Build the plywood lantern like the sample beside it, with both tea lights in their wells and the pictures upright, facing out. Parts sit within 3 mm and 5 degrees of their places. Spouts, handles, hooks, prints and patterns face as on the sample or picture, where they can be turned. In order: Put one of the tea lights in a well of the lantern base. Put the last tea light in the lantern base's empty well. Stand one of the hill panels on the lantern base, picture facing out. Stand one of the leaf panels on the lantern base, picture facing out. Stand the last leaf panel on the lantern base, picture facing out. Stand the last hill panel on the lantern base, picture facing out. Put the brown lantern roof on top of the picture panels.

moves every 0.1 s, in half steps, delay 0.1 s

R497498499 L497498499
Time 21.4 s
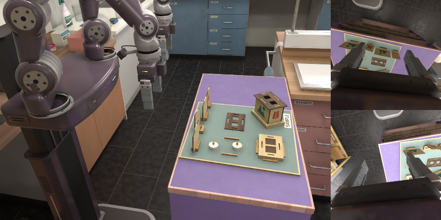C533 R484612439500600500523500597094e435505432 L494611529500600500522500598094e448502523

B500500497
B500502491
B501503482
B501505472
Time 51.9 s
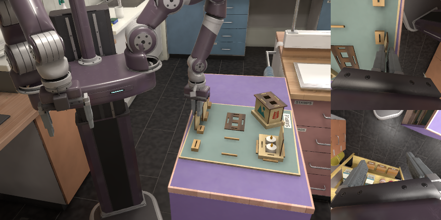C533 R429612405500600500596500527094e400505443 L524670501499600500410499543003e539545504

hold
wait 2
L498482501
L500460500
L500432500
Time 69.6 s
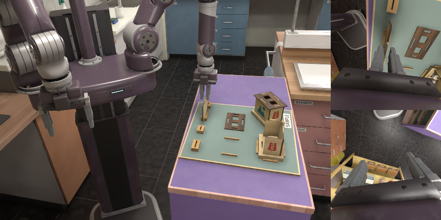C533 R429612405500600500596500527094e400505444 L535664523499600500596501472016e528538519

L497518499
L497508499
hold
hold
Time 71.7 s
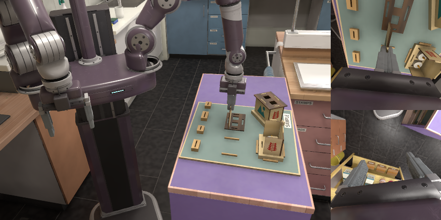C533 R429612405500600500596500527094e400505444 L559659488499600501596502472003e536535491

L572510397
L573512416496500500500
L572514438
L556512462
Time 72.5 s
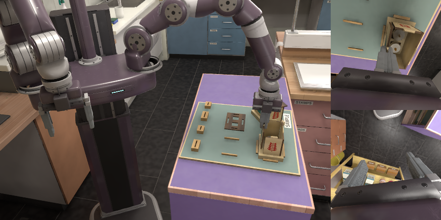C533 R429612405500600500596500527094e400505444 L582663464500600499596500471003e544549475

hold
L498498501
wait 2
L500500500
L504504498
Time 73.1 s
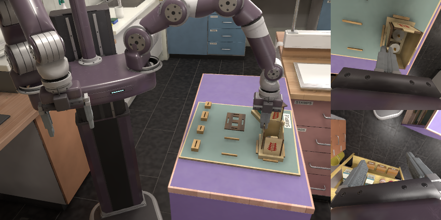C533 R429612405500600500596500527094e400505443 L583663464500600499596500471003e544549475

L504506498
L500506500
L498512501
L496516502
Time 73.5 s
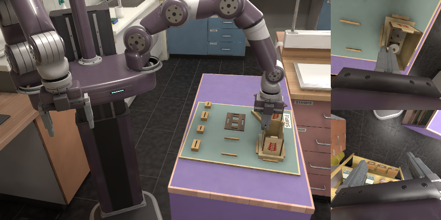C533 R429612405500600500596500527094e400505443 L583665464500600499596500471003e545551475

L496520502
L496528502
L498532501
L496532502
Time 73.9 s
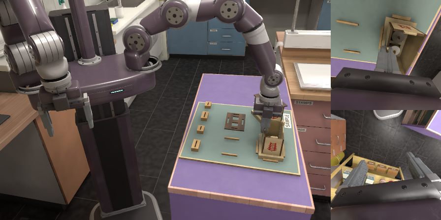C533 R429612405500600500596500527094e400505443 L583668464500600499596499471003e546554475

L496536502
L496540502
L496542502
hold
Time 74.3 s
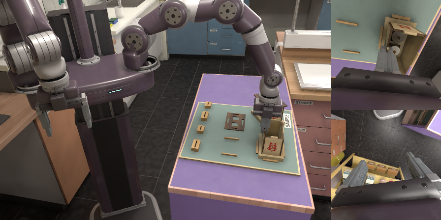C533 R428612405501600500596499527094e400505443 L583669464501600498596499471003e546555475

hold
L496528502
L496514502
L496506502
L496502502501500502513
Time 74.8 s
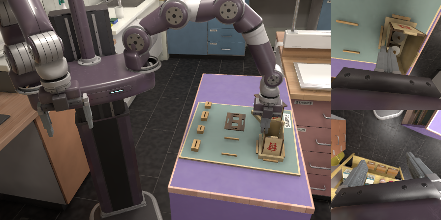C533 R428612405500600500596500527094e400505443 L583669464501600498596499471003e546555475

L496500502
hold
hold
hold
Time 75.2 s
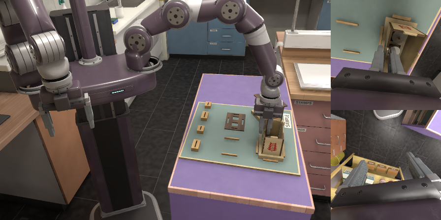C533 R429612405500600500596500527094e400505444 L583669464499600499596500471016e546554475

hold
hold
L498482501
L499460503500500500503
L495434509
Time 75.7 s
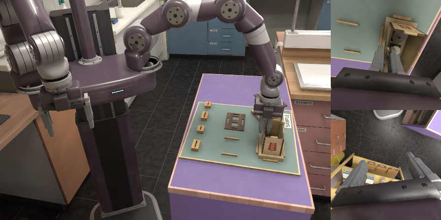C533 R429612405500600500596500527094e400505444 L583668464500600499596500471016e545553475

L490422524500500500520
L478454557
L467498592503500501519
L460534607
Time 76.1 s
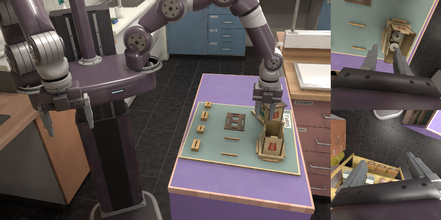C533 R429612405500600500596500527094e400505444 L581655470500600499596500471038e541542479

L460550607500500500520
L461558605
L460558603503500501514
L463554593
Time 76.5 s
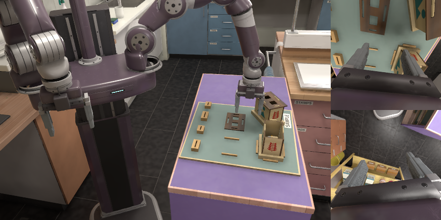C533 R429612405500600500596500527094e400505443 L573665492500600499596500471077e543545493

L467548578
L480538551
L489530526
L493518509
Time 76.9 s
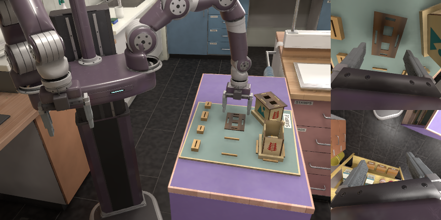C533 R429612405500600500596500527094e400505443 L567676509499600500596501471091e544553505

L497506503
hold
hold
hold
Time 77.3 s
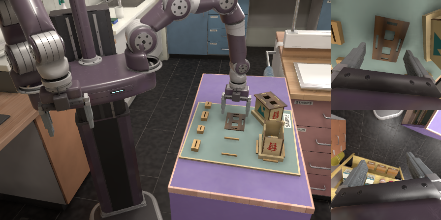C533 R429612405500600500596500527094e400505443 L566678510499600500596501471091e544555506

L503508501499498498500
L507522501
L504536500
L502544499
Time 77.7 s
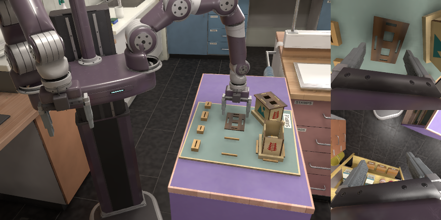C533 R429612405500600500596500527094e400505443 L567681510500600500596500472091e545558507

L499538498
L498524501
L498512501
hold
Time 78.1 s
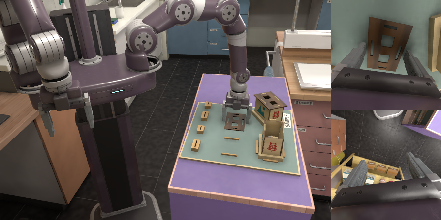C533 R429612405500600500596500527094e400505443 L568689510500600500596500472091e547565507

hold
L498498501500500500486
hold
hold
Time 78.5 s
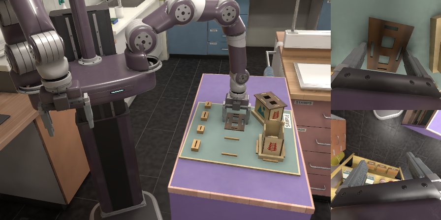C533 R429612405500600500596500527094e400505443 L568689510500600500596500472083e547566507

hold
hold
L497498499500500500490
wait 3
L498480501
L500456500
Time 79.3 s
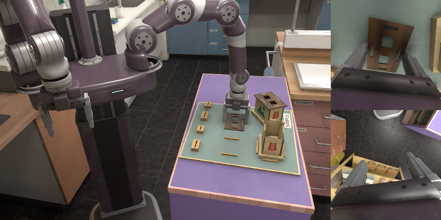C533 R429612405500600500596500527094e400505443 L568689510500600500596500472083e547566507

L500424496
L502402484
L512402450
L523418415
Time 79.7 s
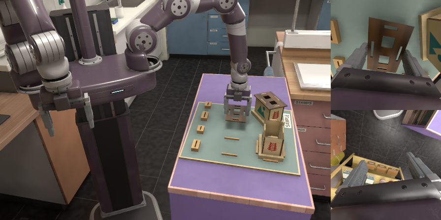C533 R429612405500600500596500527094e400505443 L568675509501600500596500473083e544552505

L532442389
L535462375
L536472373
L540476377
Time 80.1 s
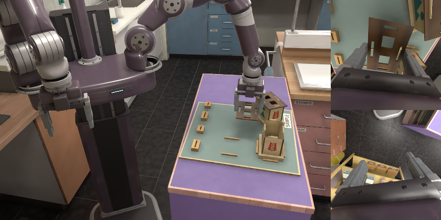C533 R429612405500600500596500527094e400505443 L574662490500600501596500472083e542543489

L549490398
L557504422
L550512453
L535514479
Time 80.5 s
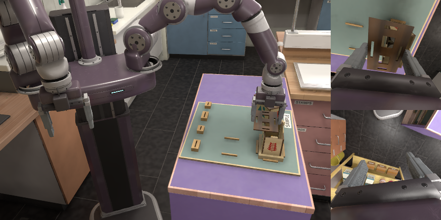C533 R429612405500600500596500527094e400505443 L584659467499600500596501472083e543548476

L518510492
L506502498
hold
hold
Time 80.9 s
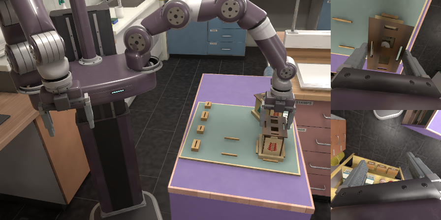C533 R429612405500600500596500527094e400505444 L591661462499600500596500472083e546553474

L498498501
hold
hold
L498502501
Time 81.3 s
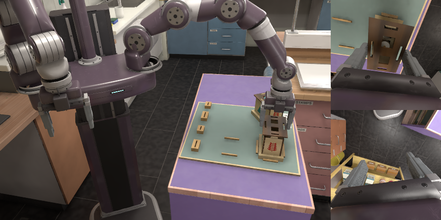C533 R429612405500600500596500527094e400505443 L591661462500600500596500472083e546553474

L496506500
L496510500
L496512502
L499512503
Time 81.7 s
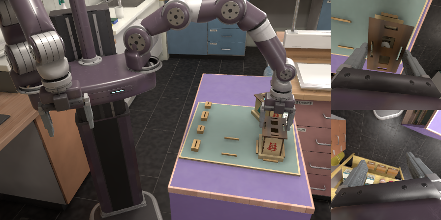C533 R429612405500600500596500527094e400505443 L591663462500600500596500472083e546554474

L499514503
L498518501
L496522502
hold
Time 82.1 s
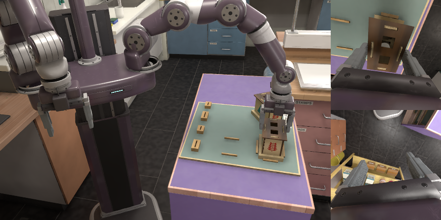C533 R429612405500600500596500527094e400505443 L591665462500600500596500472083e547556474

L498524501
hold
hold
L498512501
L498502501500500500511
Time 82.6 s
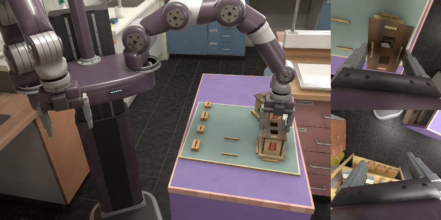C533 R428612405500600500596500527094e400505443 L591665462500600499596500472083e547557474

L498500501
hold
hold
L494492502
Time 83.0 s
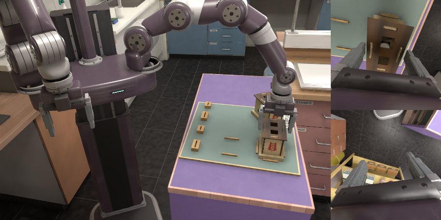C533 R430612405500600500596500527094e400505444 L592665462499600500596500472094e546556474

L496482502
L496466502
L491442504
L483424507
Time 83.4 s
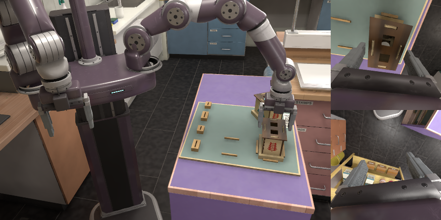C533 R429612405500600500596500527094e400505444 L591662462500600500596500472094e545553474

L466422512
L454432515
L460450514
L474470511
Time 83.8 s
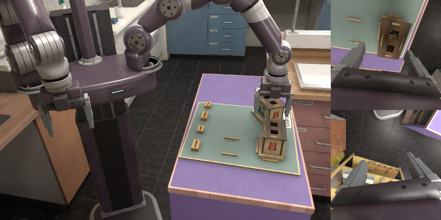C533 R429612405500600500596500527094e400505443 L585646463501600499596499472094e538538476

L487486505
hold
hold
hold
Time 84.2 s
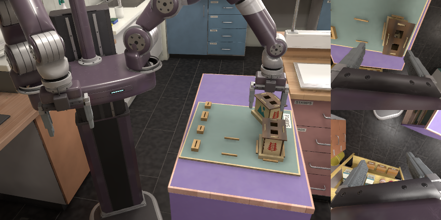C533 R429612405500600500596500527094e400505443 L582642465500600499596500472094e536534477

hold
hold
L496498502
L496498502
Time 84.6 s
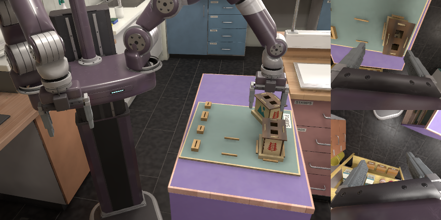C533 R429612405500600500596500527094e400505443 L582642464500600500596500472094e536534477

hold
hold
hold
hold
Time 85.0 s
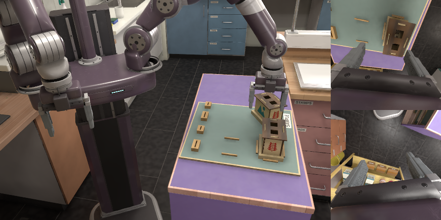C533 R429612405500600500596500527094e400505443 L582642465500600500596500472094e536534477

hold
hold
hold
hold
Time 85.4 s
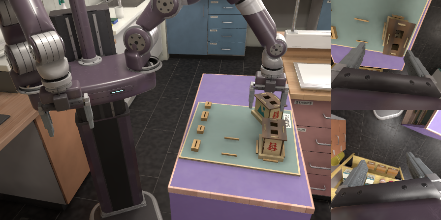C533 R429612405500600500596500527094e400505443 L582642465500600500596500472094e536534477

done
